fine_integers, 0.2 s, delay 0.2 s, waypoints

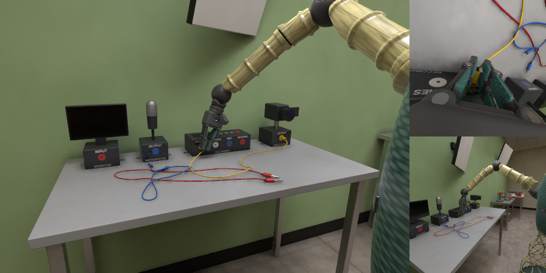R 819 -370 60, 14 32 -94, 51 79 34, 14. Base. Camera 209 443 372, 58 -77 -26, -80 -60 0
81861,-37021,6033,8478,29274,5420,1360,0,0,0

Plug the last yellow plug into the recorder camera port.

83302,-37939,6033,8453,29151,5371,0,62,0,6
